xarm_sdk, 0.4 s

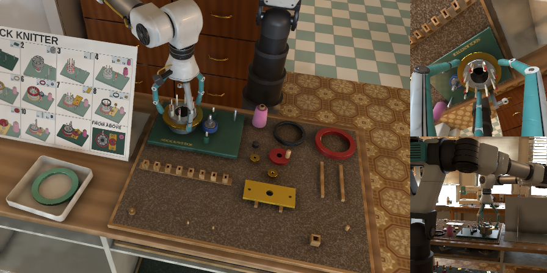R 450 -205 871, -3 0 -100, -84 -54 2, 105, tips 0 -56 199, 51 31 200, -53 32 200. Base. Camera 1184 8 1583, -68 -13 -72, -23 97 4
arm.set_servo_cartesian([450.4, -204.6, 871.1, 178.7, 0.8, -57.5])
arm.set_gripper_position(511)
arm.move_thumb(0.0, -56.3, 198.9)
arm.move_index(50.8, 30.7, 199.7)
arm.move_middle(-52.5, 31.6, 199.6)
base.move(0.0, 0.0, 0.0)

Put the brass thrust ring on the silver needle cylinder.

arm.set_servo_cartesian([450.3, -204.9, 859.7, 178.7, 0.8, -57.6])
arm.set_gripper_position(439)
arm.move_thumb(-1.0, -37.8, 197.9)
arm.move_index(22.7, 16.6, 196.7)
arm.move_middle(-24.3, 15.1, 197.4)
